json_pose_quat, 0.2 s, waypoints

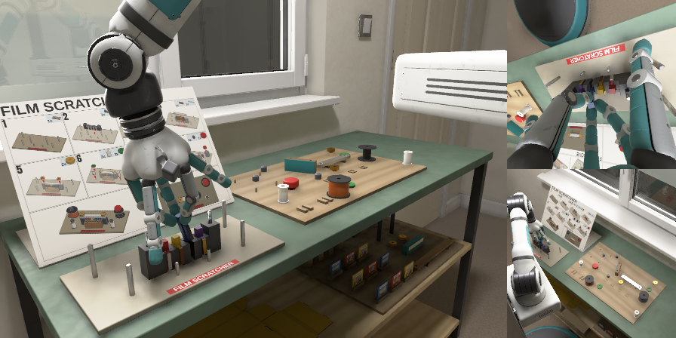R 287 521 853, 7 -25 -97, 78 61 -10, 8, tips 0 -10 146, 95 -31 143, 7 10 147, -8 11 146, -100 -33 140. Base. Camera -280 626 1103, 88 -37 -29, -39 -92 -2
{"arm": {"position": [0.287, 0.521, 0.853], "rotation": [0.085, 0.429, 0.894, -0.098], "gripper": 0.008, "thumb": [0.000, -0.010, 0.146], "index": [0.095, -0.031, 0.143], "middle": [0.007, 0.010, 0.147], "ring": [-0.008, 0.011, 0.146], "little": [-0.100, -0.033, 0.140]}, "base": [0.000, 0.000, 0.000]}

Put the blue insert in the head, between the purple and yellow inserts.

{"arm": {"position": [0.286, 0.523, 0.851], "gripper": 0.000, "thumb": [-0.001, -0.004, 0.143], "index": [0.099, -0.032, 0.140], "middle": [0.003, 0.008, 0.145], "ring": [-0.001, 0.005, 0.141]}}
